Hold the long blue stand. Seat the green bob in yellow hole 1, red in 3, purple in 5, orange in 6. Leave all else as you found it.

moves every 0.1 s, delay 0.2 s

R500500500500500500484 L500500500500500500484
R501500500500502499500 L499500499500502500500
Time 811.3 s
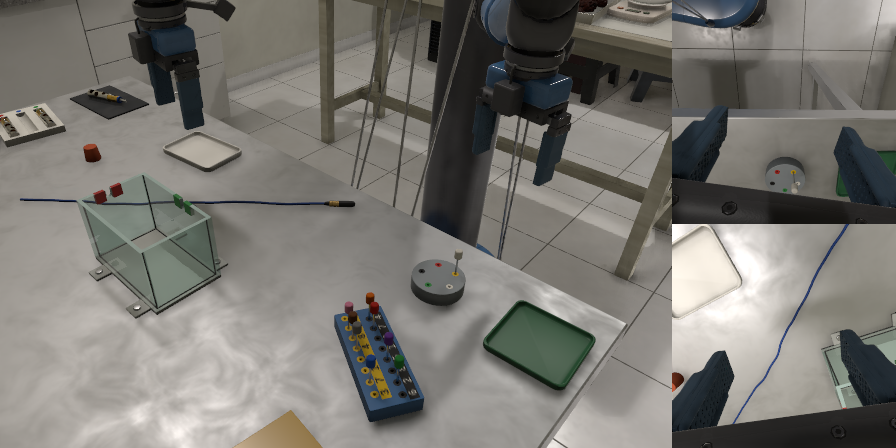C536 R442590442500600500559500419094e478538513 L560597414500600500559500419094e571564489

R503500499499504497500 L497500496500505500500
R506501499498508494500 L495501492500509499500
R508502498498512492500 L493501489500514499500
R510503497498514491500 L490500485499517499500
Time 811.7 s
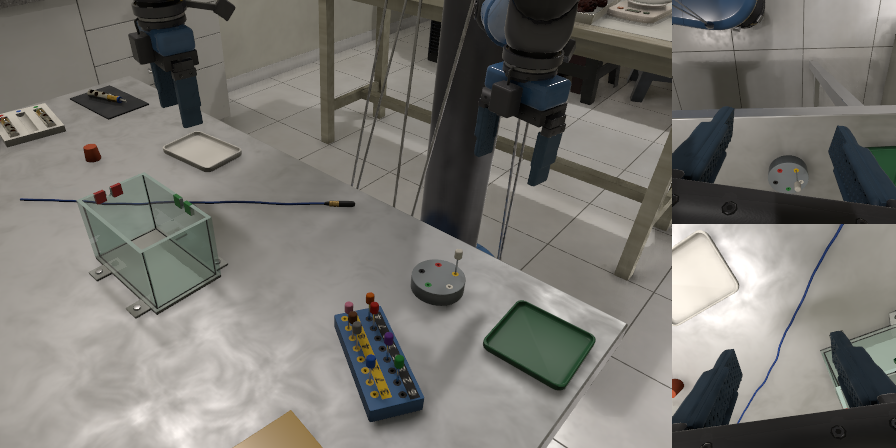C536 R443590441503600499555497416078e478538513 L559597413500600500554500416079e571564488

R512503496497515490500 L487500481499518499500
R514503496497515489500 L486500478500518499500
R516503496497515489500 L484499476500518500500
R519505495497515489500 L484499475500519500500
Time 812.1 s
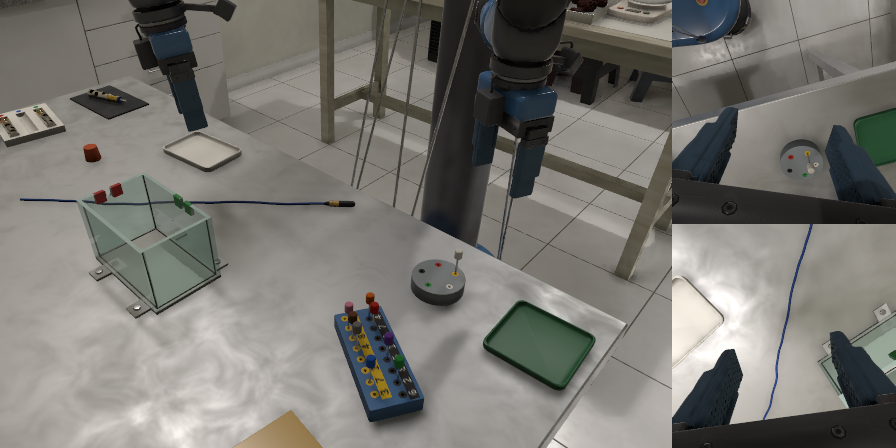C536 R448591440517598493534487407078e476538514 L554597405502600499531498405078e570564482

R520506495497516489500 L484500475499519499500
R520505494497516489500 L483500475499518499500
R520505494497515490500 L483500475499518499500
R520505494497515490500 L484500475499518499500
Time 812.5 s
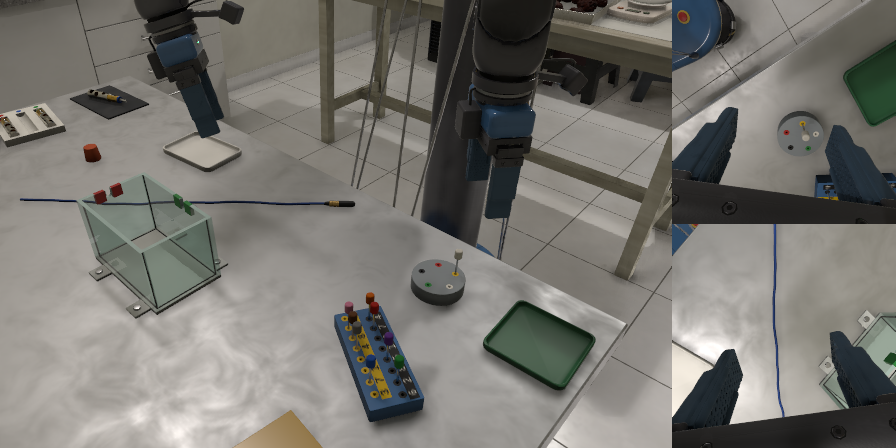C536 R455593438528595484512480403078e477541517 L548598396503600498506498400078e567563470

R521505494497515489500 L484500475500518499500
R520505493497515489500 L484500475500518500500
R520506493497516489500 L484500475499519500500
R519506493497516489500 L483500475499519499500
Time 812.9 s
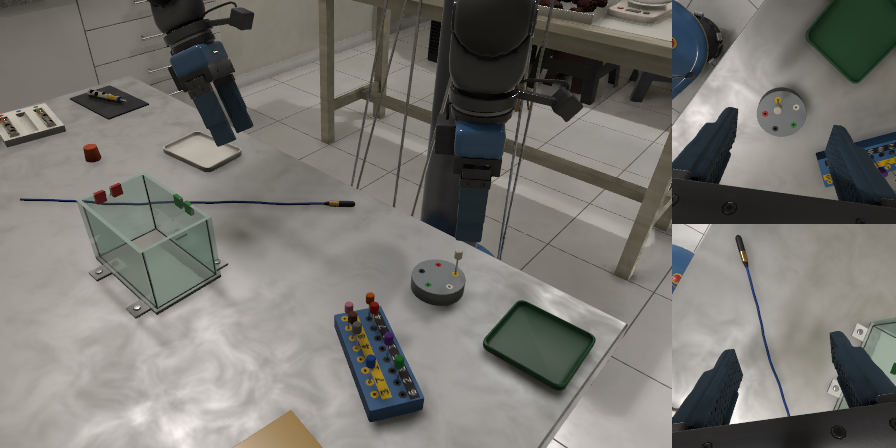C536 R465596434539587470482476405078e480545521 L539598383504600497474498403078e562561459

R517506494496515490500 L483500475499518499500
R516508493496515490500 L484500476499518499500
R516510492497516489500 L484500476499518500500
R514511492497516489500 L483500475500518500500
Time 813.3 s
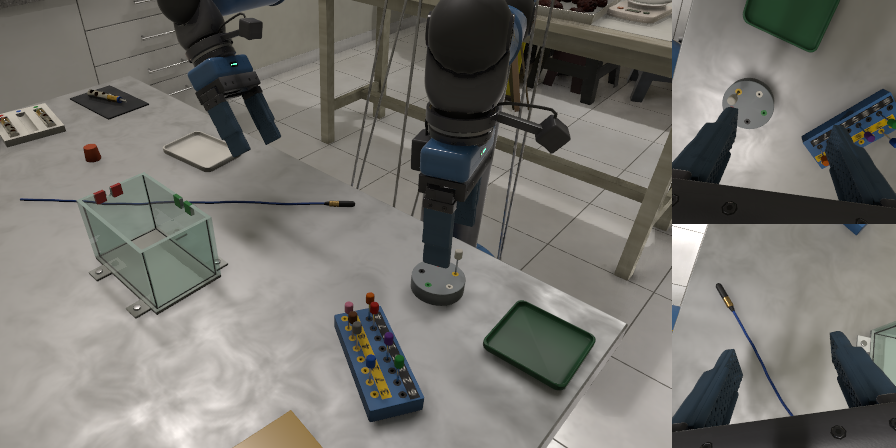C536 R473599431543579456456476414078e484550527 L532598372504600495448498415078e558557449

R512512492497515489500 L483500475500519499500
R510513492497515489500 L483501475499519499500
R508512492497516490500 L483501475499518499500
R506512493497516490500 L483503477499518499500
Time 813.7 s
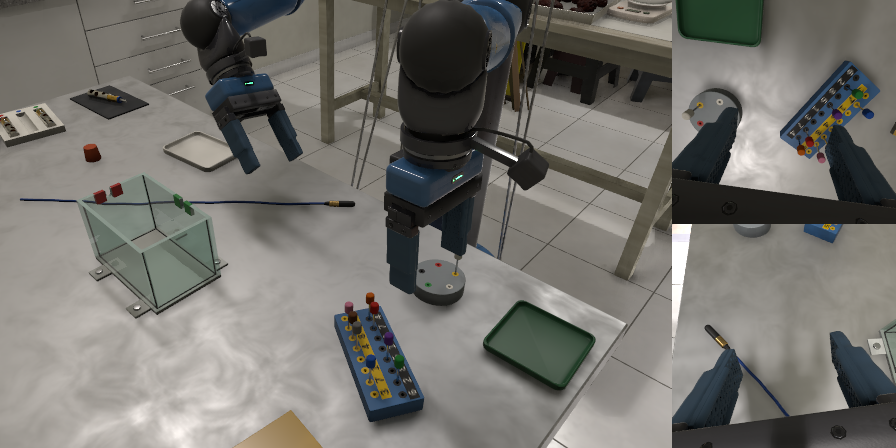C536 R478604427544569443433482428078e488553532 L524599361504600495426499433078e553551439

R504509494497515490500 L483506481499518500500
R502508495497515490500 L485509487499518500500
R501506495497515490500 L489510493499517500500
R500505497497512492500 L493509498499514500500
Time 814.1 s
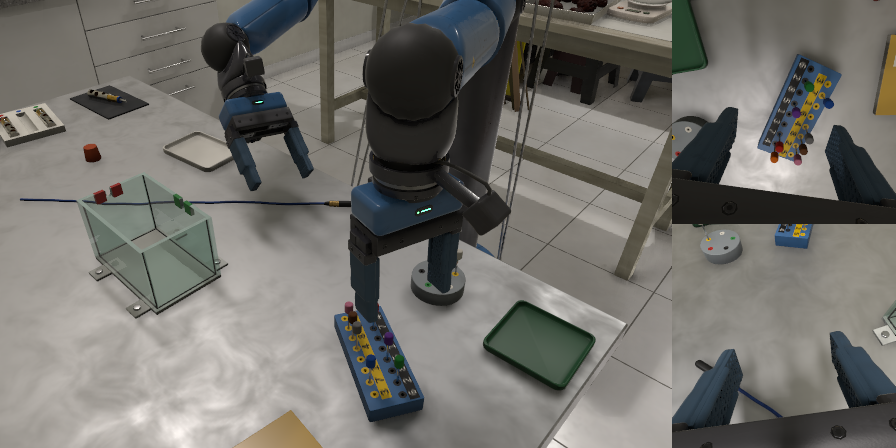C536 R481609424538560430416491447078e491556535 L516601352503600493410499456078e547544430

R500503498498508494500 L496508502499510500500
R500501499499505497500 L498505502500506499500
hold
hold
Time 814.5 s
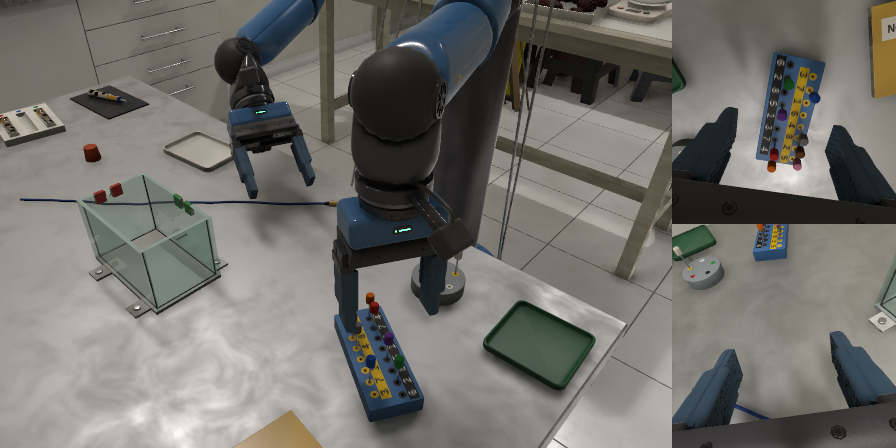C536 R481611422533554422408499460078e493557538 L513605351502600492404500473078e546542429

L500501501
L498506502
L497512503
L495520504
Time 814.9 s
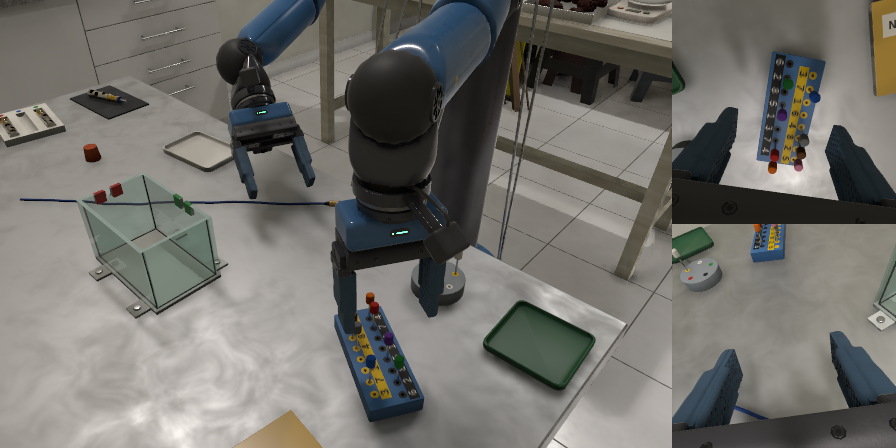C536 R481611422532553422407500462078e493557539 L513606351503600492403500475078e545542429

L494527504500499501500
L496529502
L499527501
L500522500499500500500
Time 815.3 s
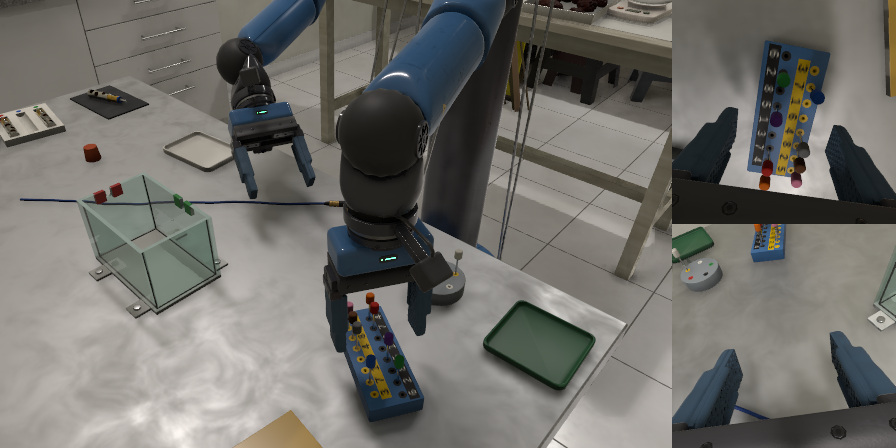C536 R481611422532553422408500462078e493557539 L511616353502600492403500475078e544542428

L500516500
L500508500
hold
hold
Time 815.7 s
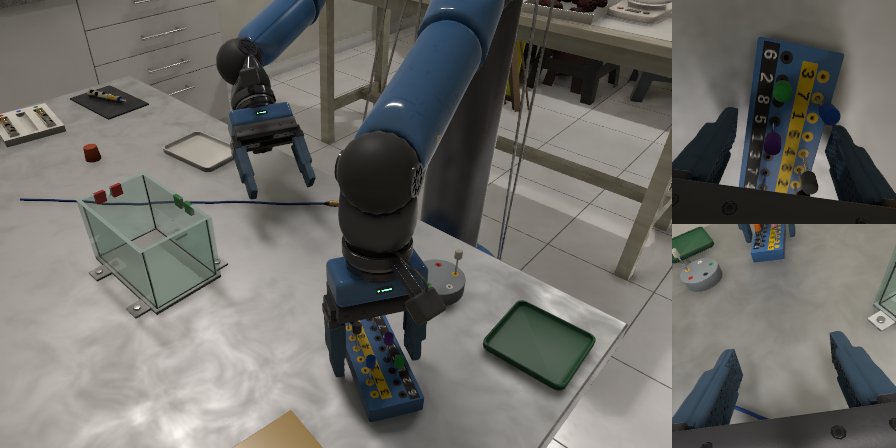C536 R481611422532553422408500462078e493557539 L511625353502600492403500474078e542539426

L500499500500500500460
L500499500500500500460
L500499500500500500460
hold
L500500501500500500460
L500500501500500500460
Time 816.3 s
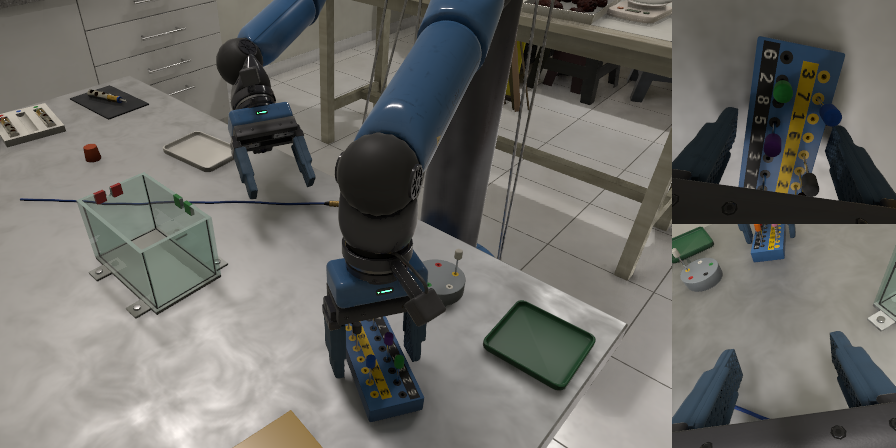C536 R481611422532553422408500462078e493557539 L511625353502600491403500474076e542538426

L500500500500500500490
L500500500500500500490
L500500500500500500490
hold
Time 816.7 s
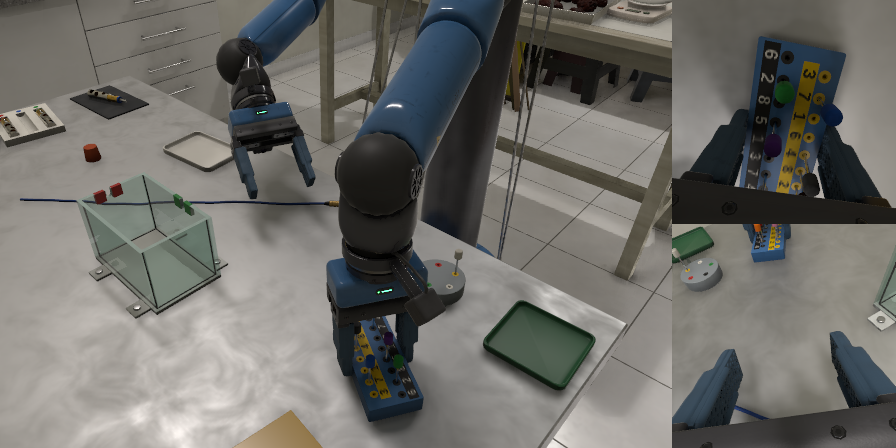C536 R481611422532553422408500462078e493557539 L511625353502600492403500474060e542538426

hold
hold
hold
L498500505
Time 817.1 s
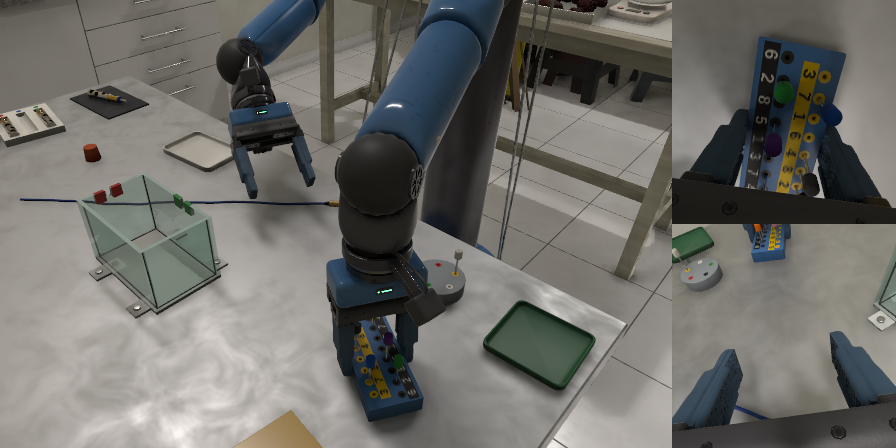C536 R481611422532553422408500462078e493557539 L511625353502600492403500474060e542538426

L495500511500499500500
L491499520500498500500
L488499527500498500500
L486499532500498500500
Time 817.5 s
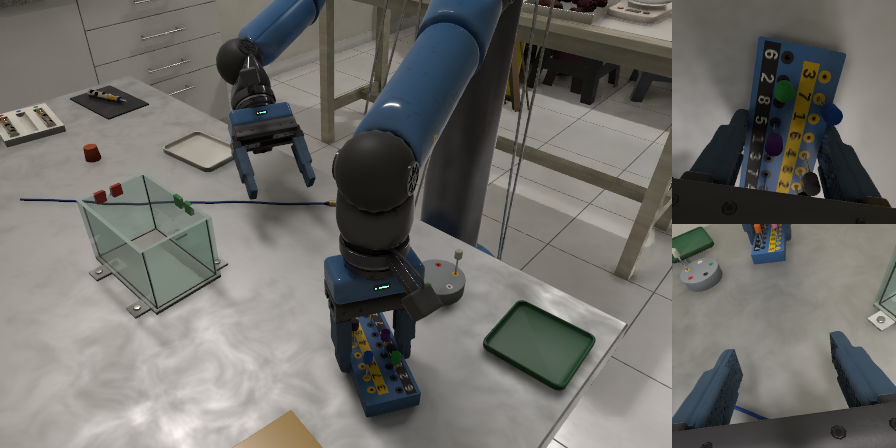C536 R481611422532553422408500462078e493557539 L510625355502600492403500474060e543541428

L484499534500497500500
L484499535500497500500
L484499534500498500500
L484500534501498500500
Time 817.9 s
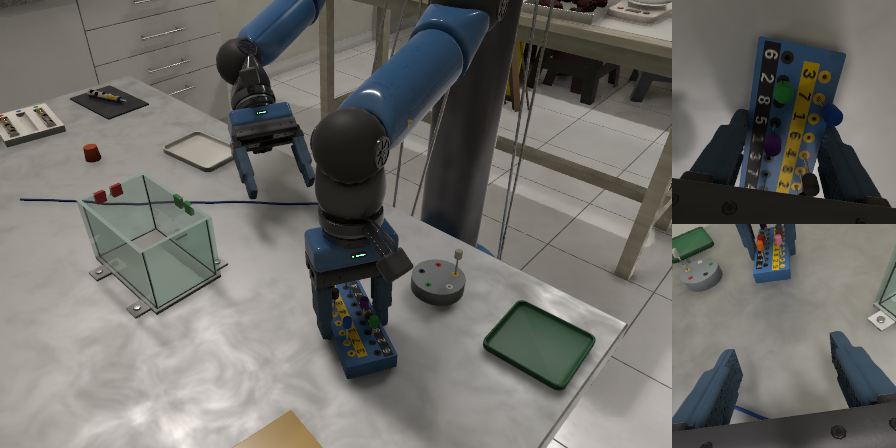C536 R481611422532553422408500462078e493557539 L504625369503600491405500470060e544549440

L485500534501497500500
L485499534500497500500
L484499534500498500500
L485500532500498500500
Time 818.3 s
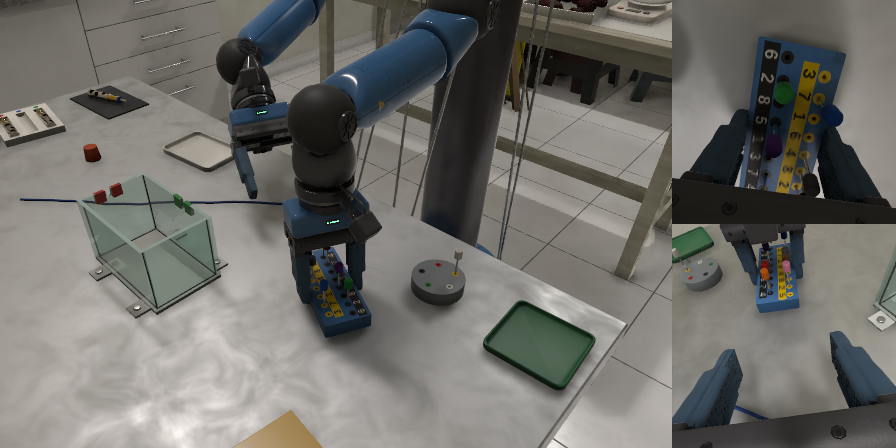C536 R481611422532553422408500462078e493557539 L497625384503600492406500466060e545554451

L487501529500498500500
L490500521500498500500
L494501514
L497501507
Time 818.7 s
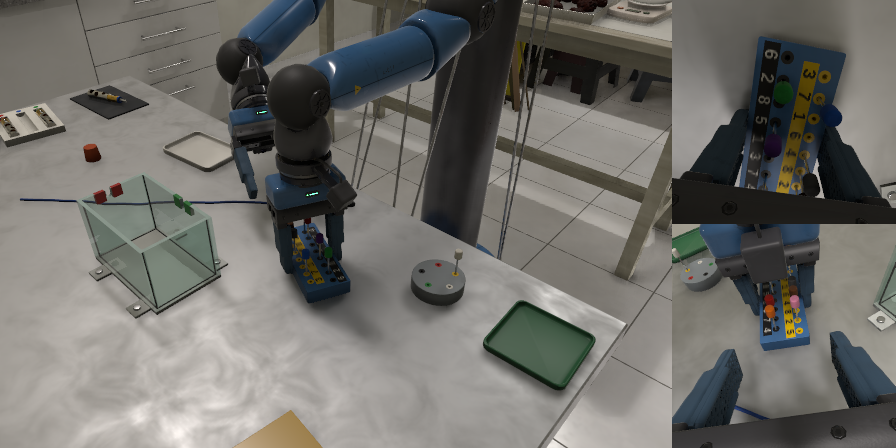C536 R481611422532553422408500462078e493557539 L491625398503600491407500463060e546557459

hold
L500500500500500500500
hold
R500500500 L500500500500500500512
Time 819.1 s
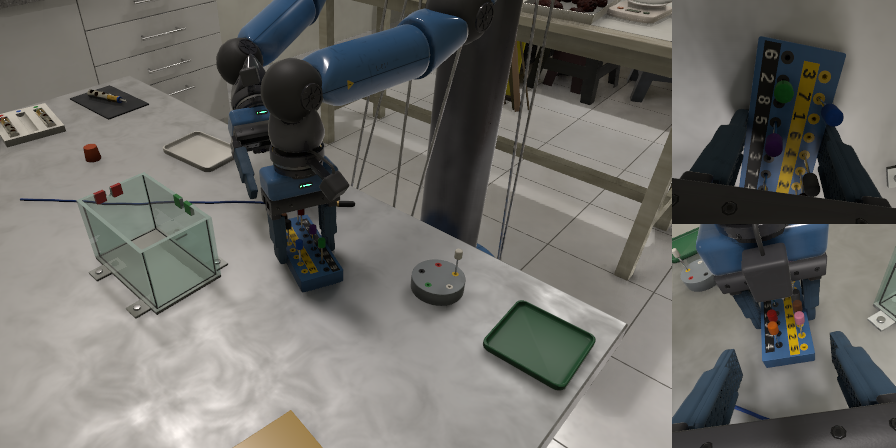C536 R481611422532553422408500462078e493557539 L489625402503600492407500462060e546558460

hold
hold
hold
R501500499 L500499500
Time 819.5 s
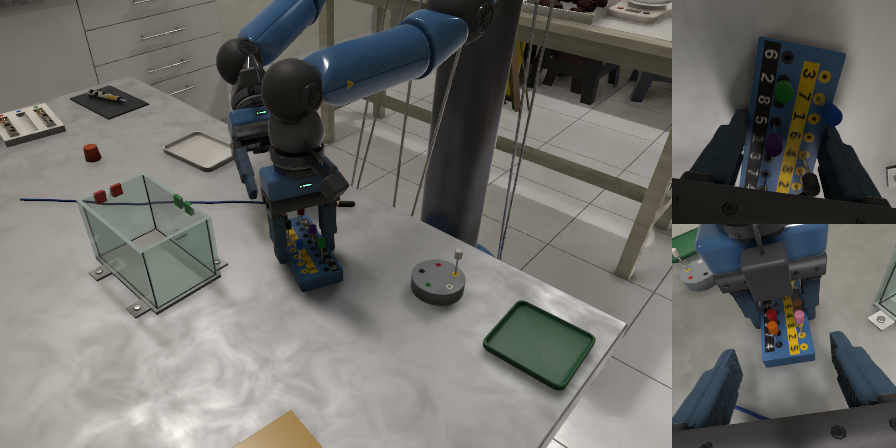C536 R481611422532553422408500462078e493557539 L489625402503600492407500462062e546558460

R502503496 L500491500
R504506491 L501482500
R507510485 L501473500
R508514481500501500500 L500468500501500500460
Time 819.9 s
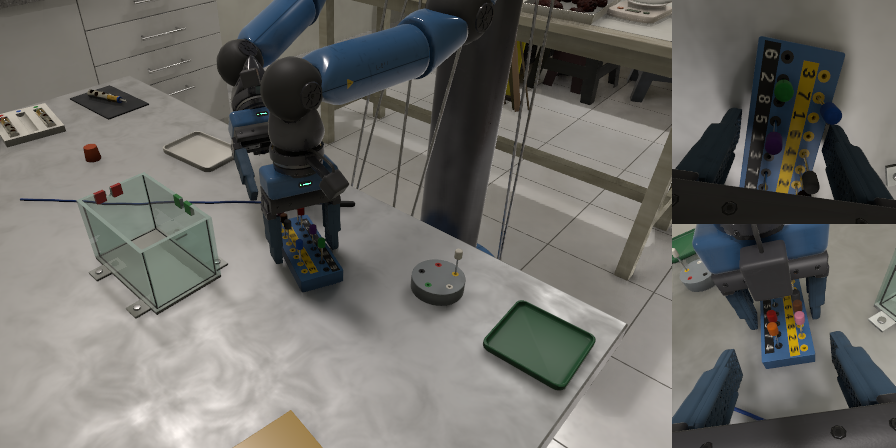C536 R481612422532553422408500462078e493557538 L489623402503600492407500462072e546558460

R506516484 L500473500503500501460
R504516490 L500481500506500502460
R501514495 L503488496510500504460
R500511498 L506492491513500505467
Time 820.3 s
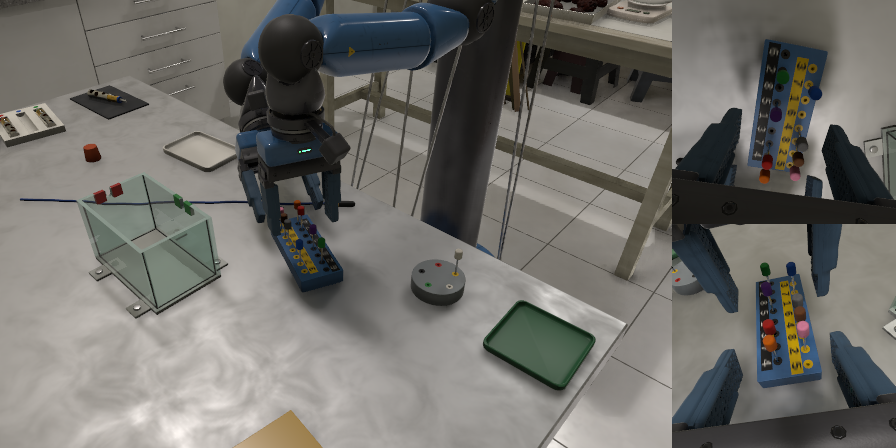C536 R484618415532553421407500463078e491552528 L489611402502600493407500462067e546558460

R500507500 L508496489515500506500
L508498488516500507500
L507498490516500507500
L506498492516500506500
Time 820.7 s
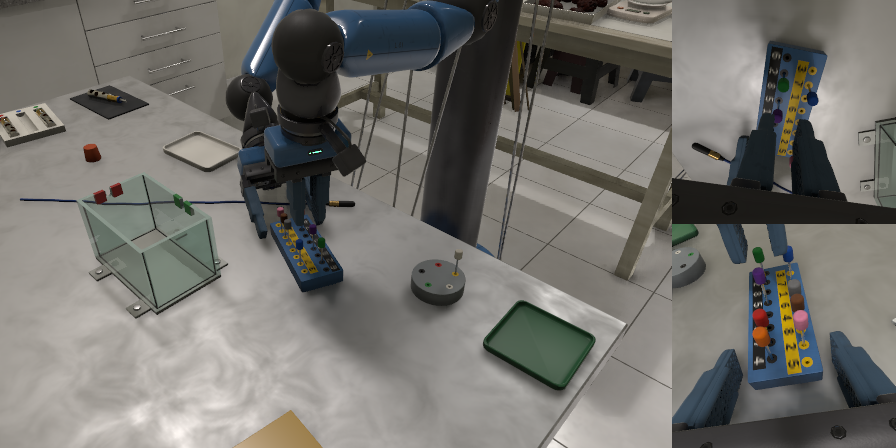C536 R484623413532553421407500463078e490549523 L491608399495599512407500462019e545555453

L505499494515500506500
L504500496514500506500
L502500498511500505500
L501501499507500503500
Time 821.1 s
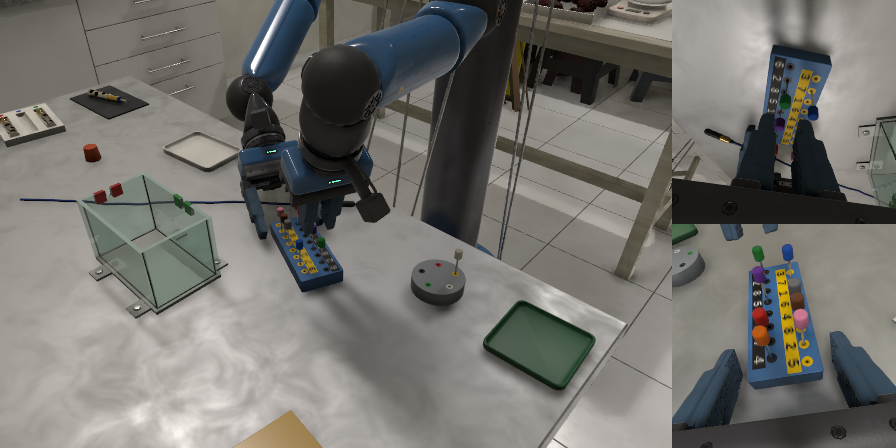C536 R484623413531553421407500463078e490549523 L494607395486592536407500462019e545550442

L500501501503500502500
L500500501
hold
R501499500500500500460
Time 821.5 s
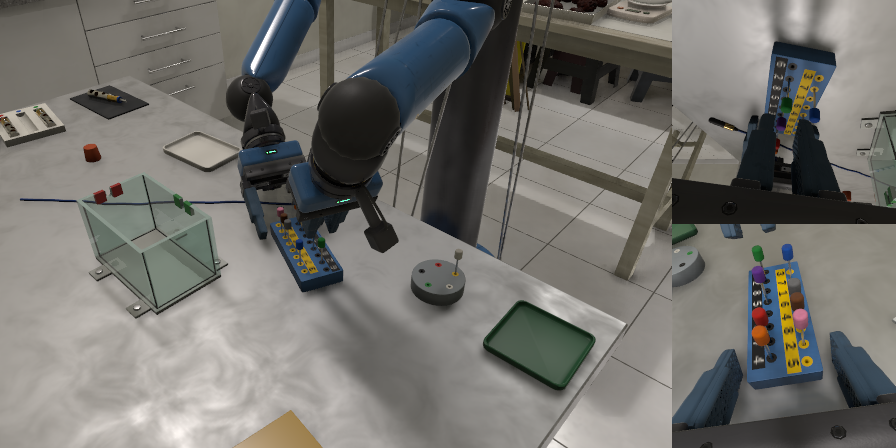C536 R484623413531553421407500463078e490549523 L494608394481586547407500463019e544547436

R501499500500500500460
R500500500500500500460
hold
R500499500500500500460
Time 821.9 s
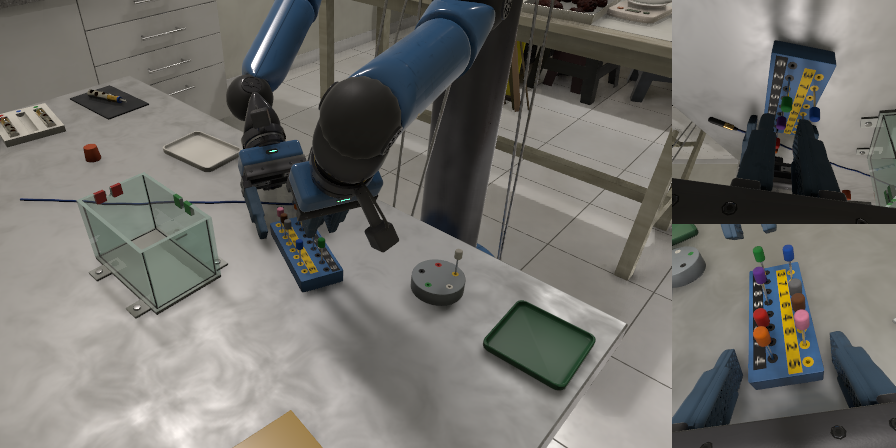C536 R484622413531553421407500463078e490549523 L494608394481587546407500462019e544547436

R500499501500500500490
R500500501499500500490
R500500500499500500490
R500499500500500500500
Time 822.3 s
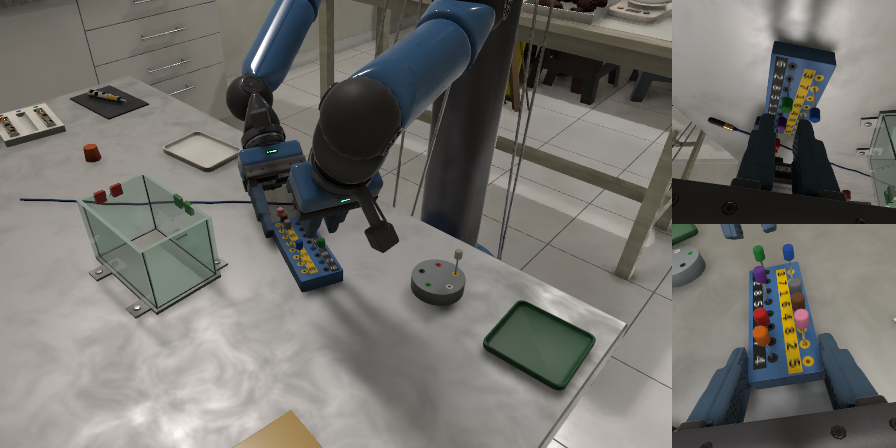C536 R484623413531553422407500463060e490549523 L494608394481587546407500462019e544547436

hold
hold
hold
hold
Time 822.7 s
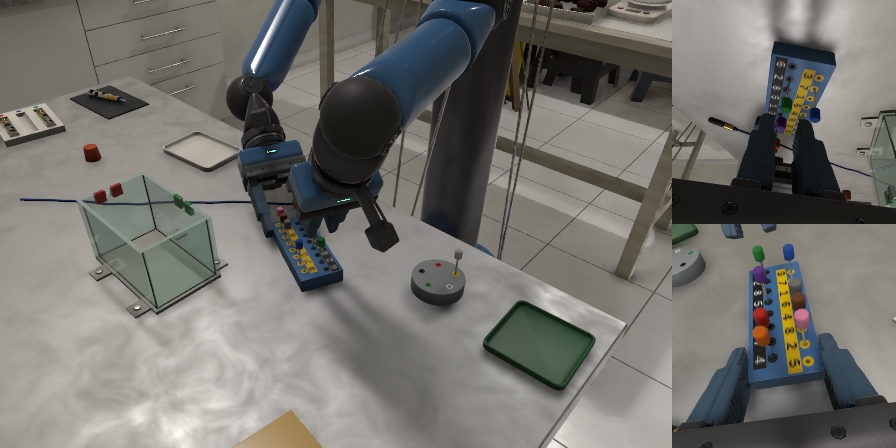C536 R484623413532553421407500463060e490549523 L494608394481587546407500462019e544547437

hold
hold
hold
hold
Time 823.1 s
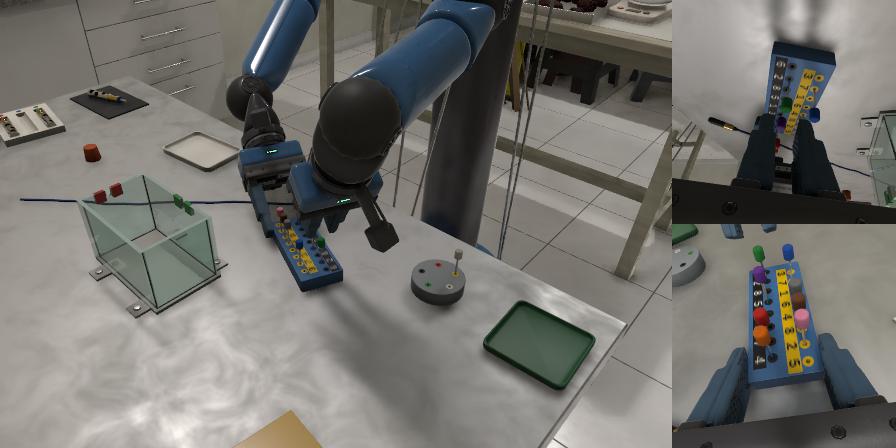C536 R484623413531553421407500463060e490549523 L494608394481587546407500462019e544547437

L500505500
L501511501
L501512501
L500510500
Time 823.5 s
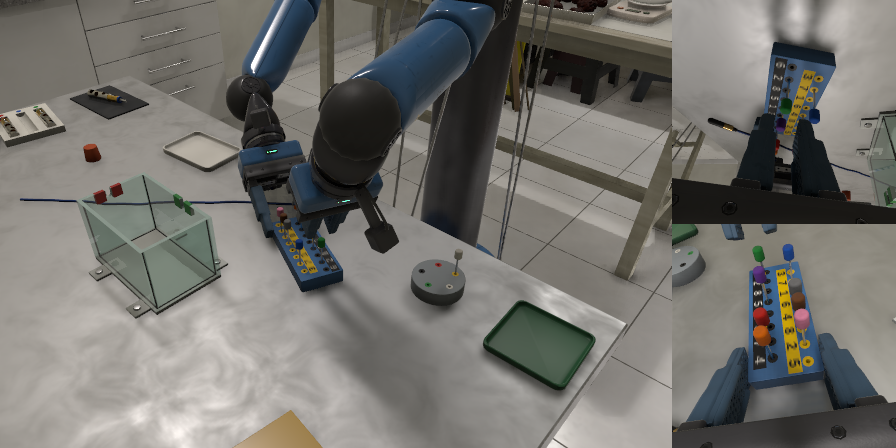C536 R484623413531553421407500463060e490549523 L494608394481587546407500462019e544547436

L500505500
hold
hold
L500499500500500500481
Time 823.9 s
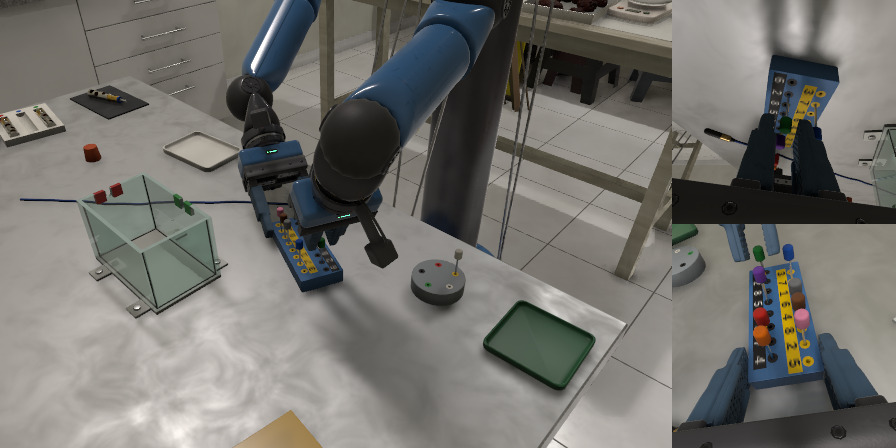C536 R484623413531553421407500463060e490549523 L494613395481586546407500462019e544547436

L500500500
hold
hold
hold
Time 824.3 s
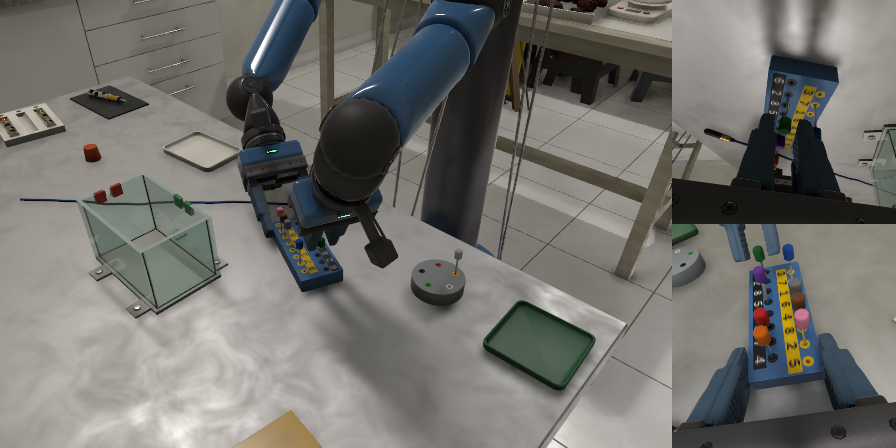C536 R484623413531553421407500463060e490549523 L494613394481587546407500462019e544547436

hold
hold
hold
hold
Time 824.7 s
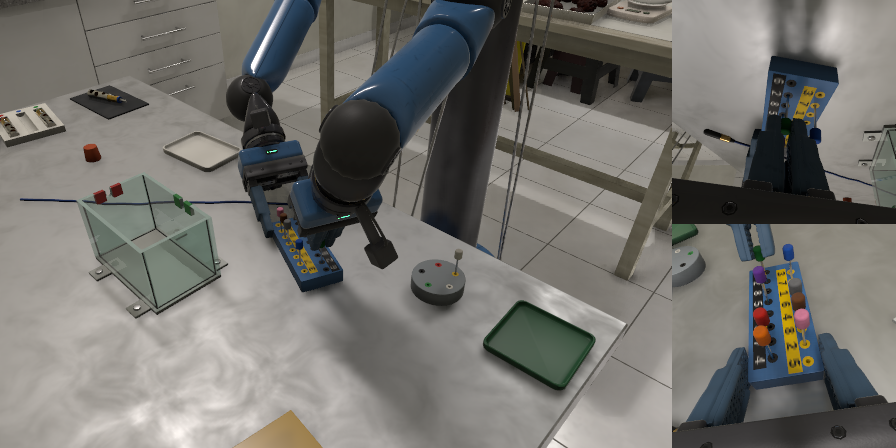C536 R484623413532553421407500463060e490549523 L494613394481587546407500462009e544547436

hold
L500494500
L500486500
L500477501
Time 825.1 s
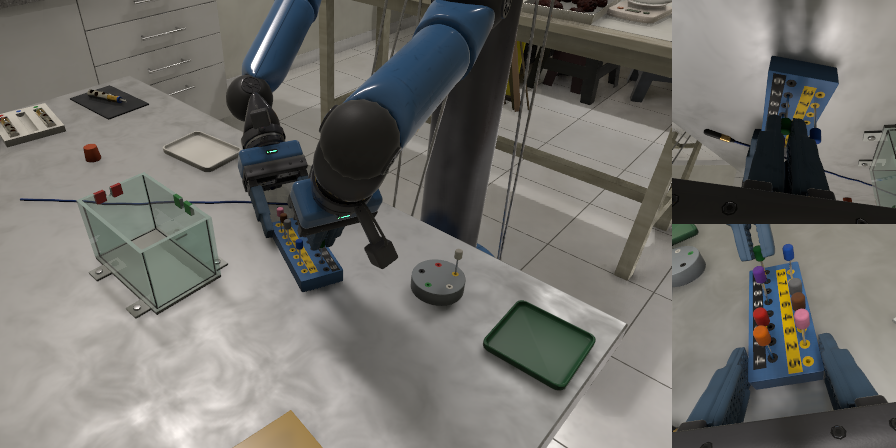C536 R484623413532553421407500463060e490549523 L494613394481587546407500462009e544547436

L500471501
L497472501
L493479502
L488490506
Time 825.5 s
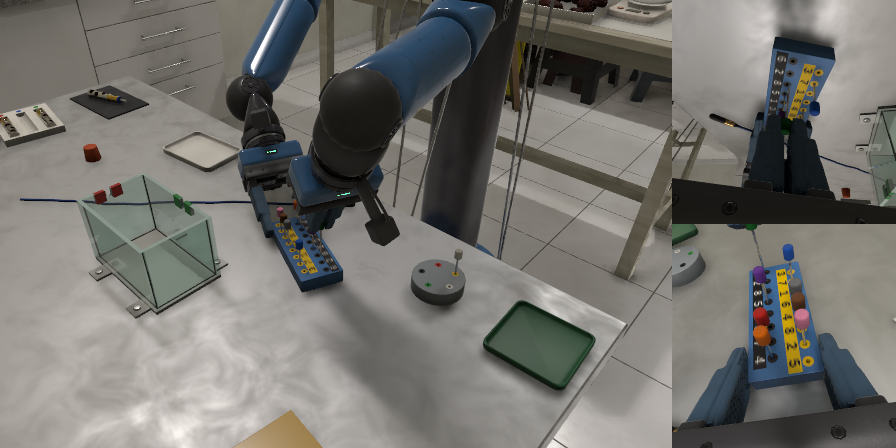C536 R484623413532553421407500463060e490549523 L494604394481587546407500462009e545548437

L485501511
L487513514
L492521514
L497518509
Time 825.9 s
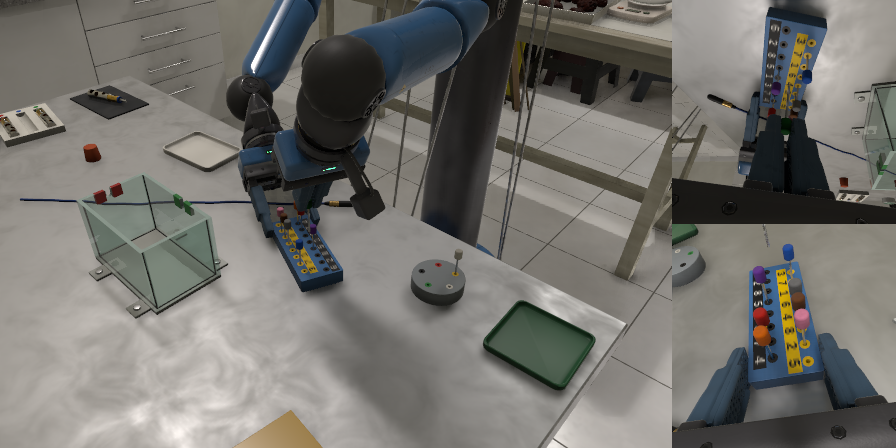C536 R484623413531553421407500463060e490549523 L491599396481587546407500463009e543547438

L499511503
L500505501
hold
hold
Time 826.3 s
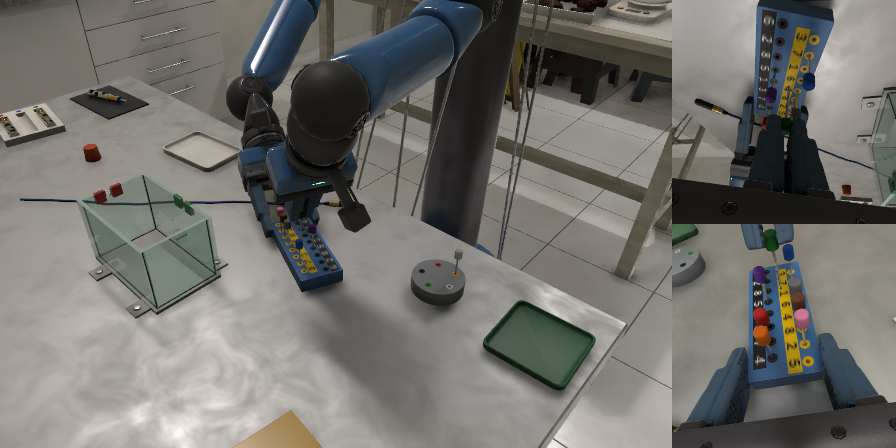C536 R484623413531553421407500463060e490549523 L487606401481586547407500462009e542549440

hold
hold
hold
L500500495
L498502491
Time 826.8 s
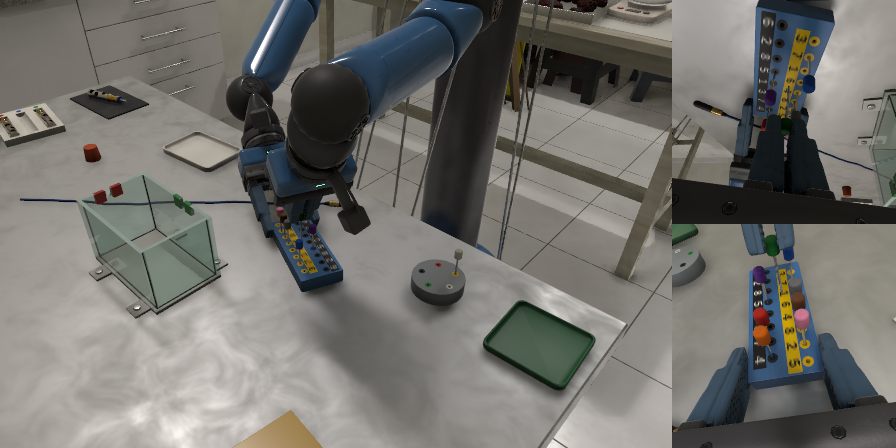C536 R484623413531553421407500463060e490549523 L487607401481587546407500462009e542549440

L496504491
L496507494
L497505496
L499503499
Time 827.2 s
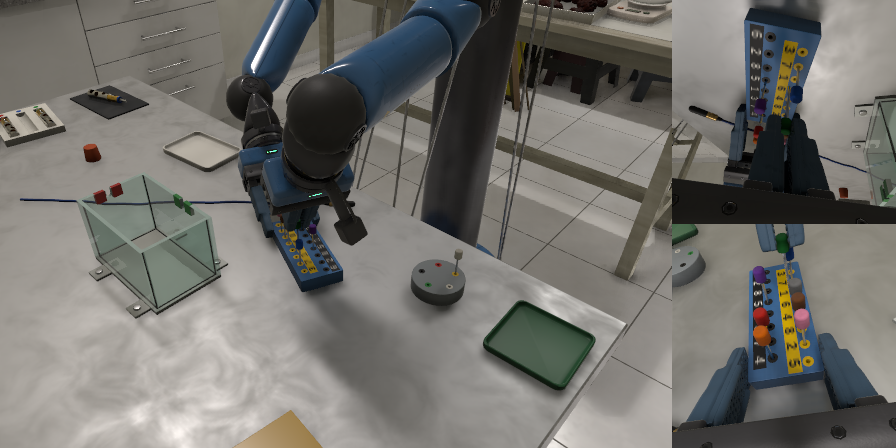C536 R484623413531553421407500463060e490549523 L486608398481586547407500463009e541546437

L500502500
L500502501
L500502500
L500502500
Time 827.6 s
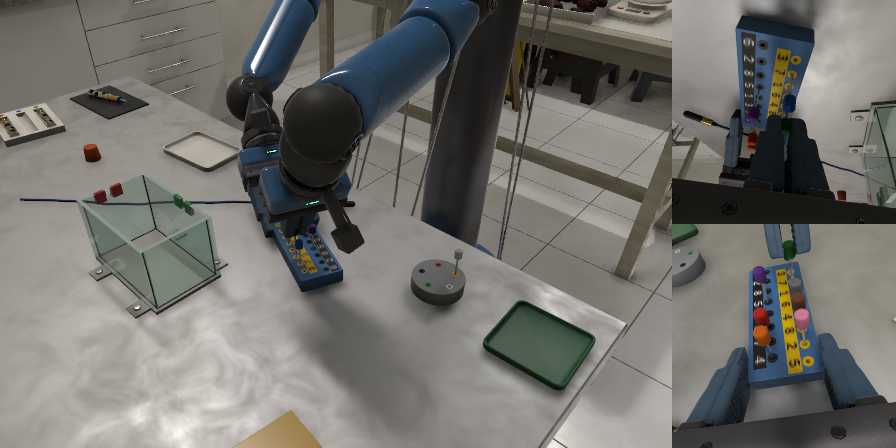C536 R484623413531553421407500463060e490549523 L486610397481586546407500463009e540545436

L500502500
hold
hold
hold
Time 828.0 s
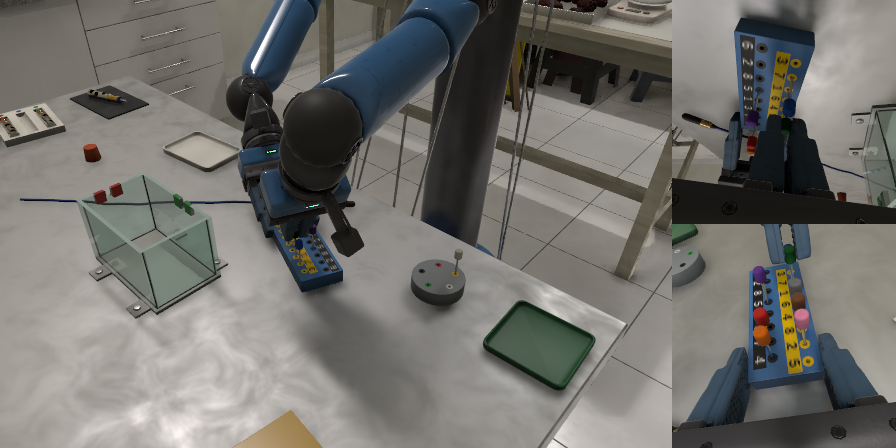C536 R484623413531553421407500463060e490549523 L486611397481586546407500463009e540545436

hold
L500502500
L500504500
L500504500
L500504500
hold
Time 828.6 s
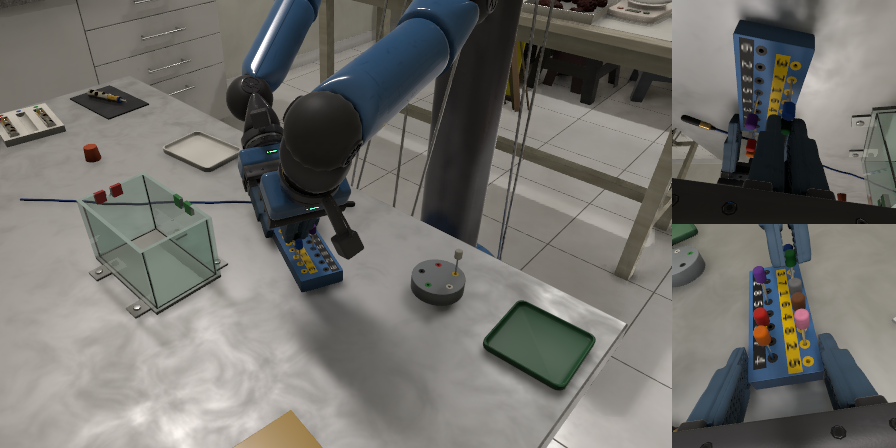C536 R484623413531553421407500463060e490549523 L486612397481586547407500462009e539545435

hold
L500501501499500500510
hold
L500501500500500500500
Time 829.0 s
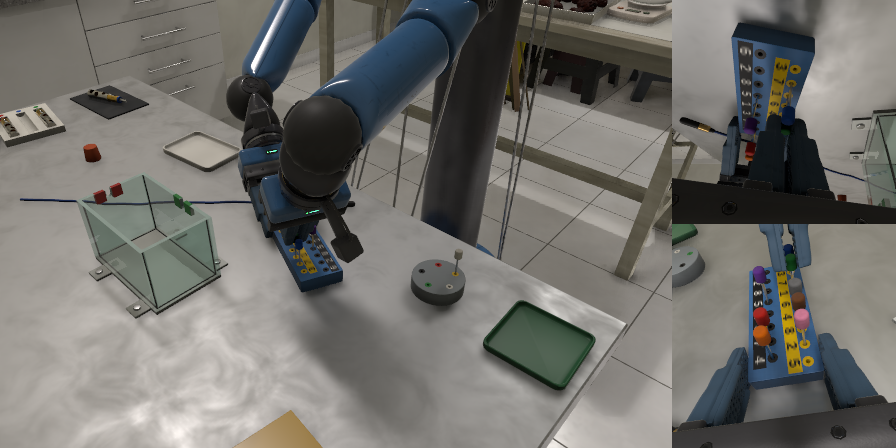C536 R484623413531553421407500463060e490549523 L486613397481586547407500463009e539544435

hold
L501498500
L501490501
L501482502
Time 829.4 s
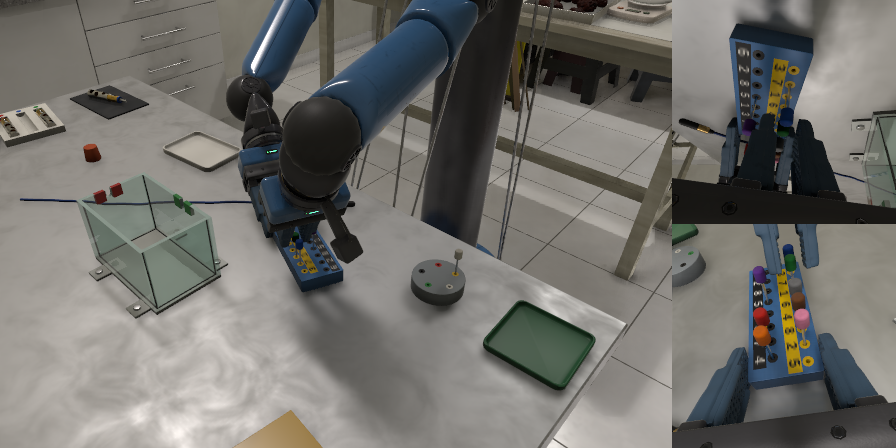C536 R484623413532553421407500463060e490549523 L485613397481587546407500463019e539544435

L501480510499500499500
L502485519497500498500
L503493527495500498500
L504500530494500497500
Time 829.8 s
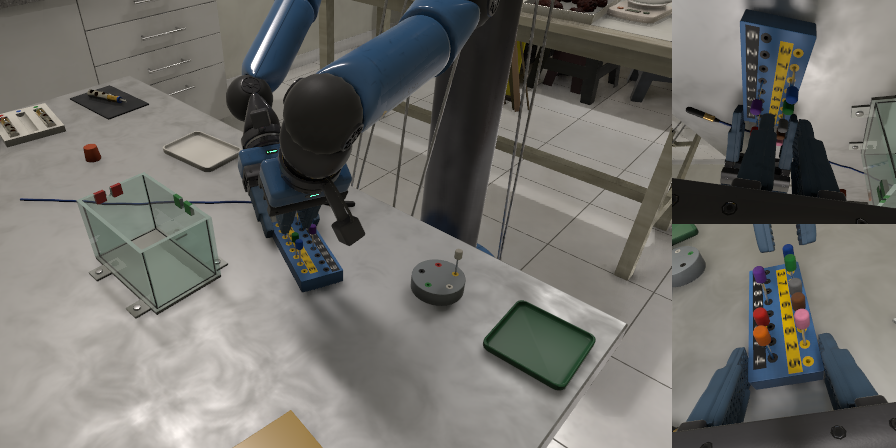C536 R484623413532553421407500463060e490549523 L486607399481587546407500462019e541547438

L504505523495500497500
L502507513496500498500
R500499500 L501505505
hold
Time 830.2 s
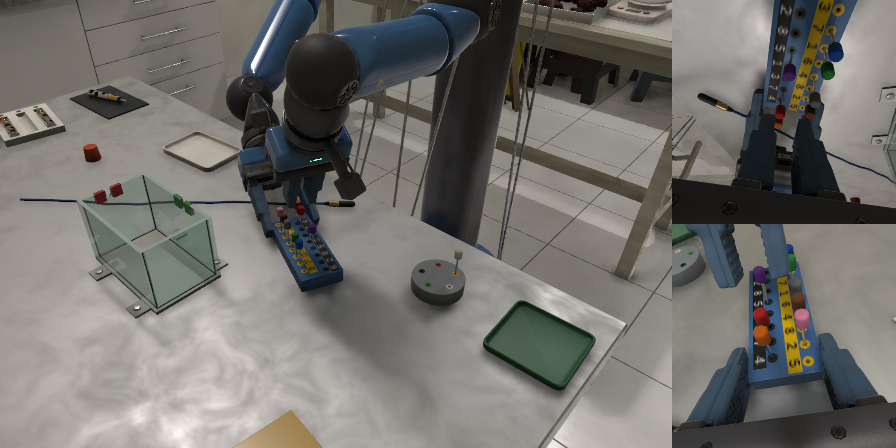C536 R484623413532553421407500463060e490549523 L488606410485591538407500462019e546555451

L500500500
hold
hold
hold
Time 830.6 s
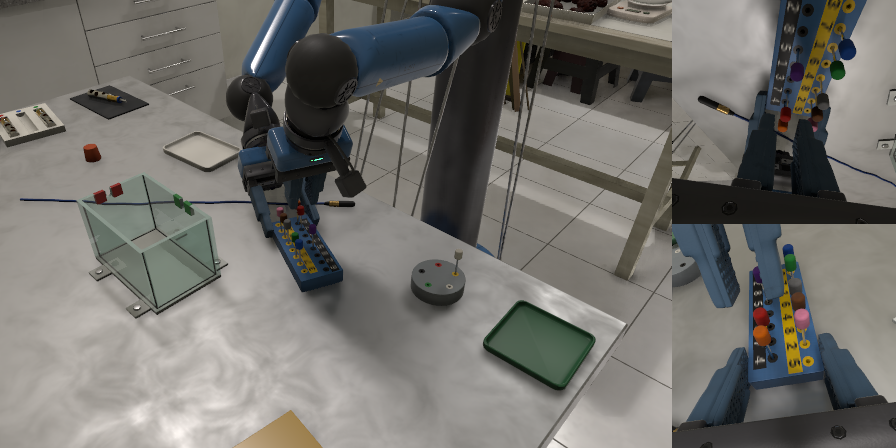C536 R484623413532553421407500463060e490549523 L488608411485592536407500462019e546555452

hold
hold
L500500501
hold
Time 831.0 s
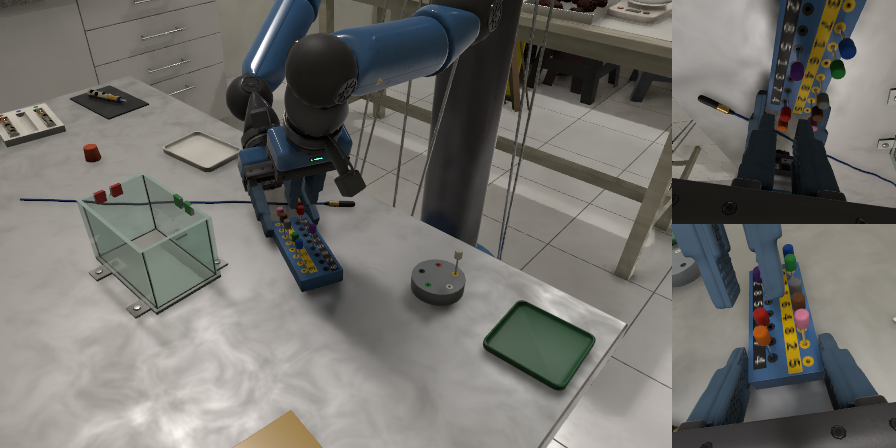C536 R484623413531553421407500463060e490549523 L488608411485592536407500462019e546555452

hold
hold
L500506500
L500512500
L500513500
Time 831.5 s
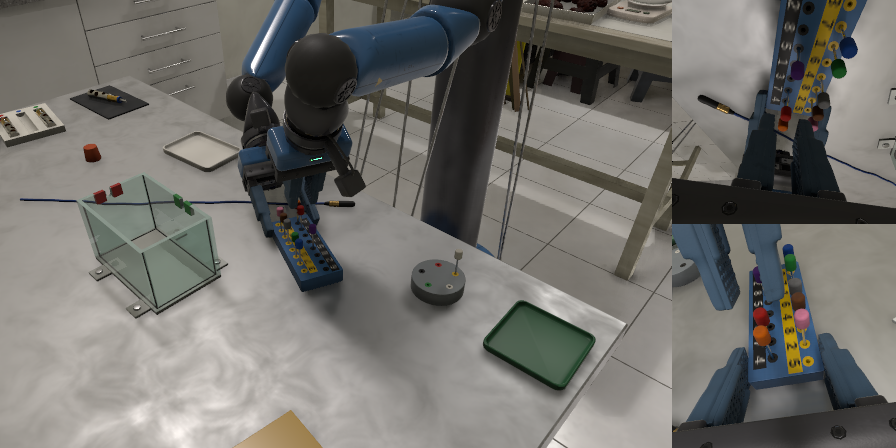C536 R484622413531553421407500463060e490549523 L488608411485592536407500462019e546555452

L500510500
L500505500
hold
L500500500
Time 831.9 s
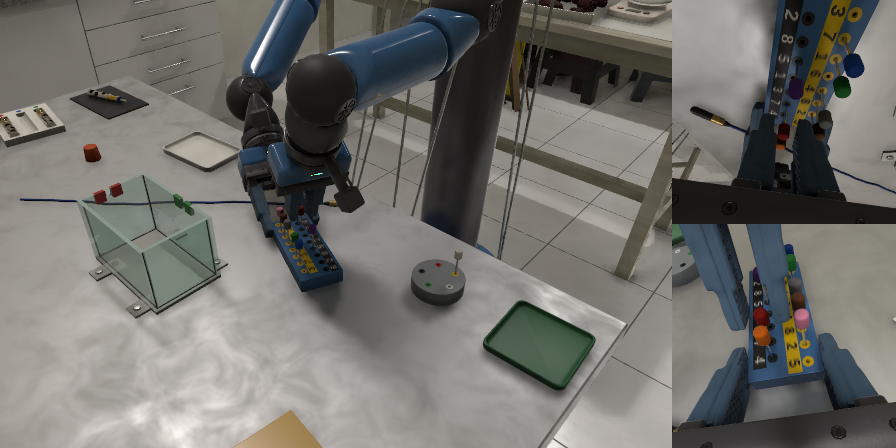C536 R484623413531553421407500463060e490549523 L488613411486592537407500462019e546555452

L500500500500500500481
hold
L500500500
hold
hold
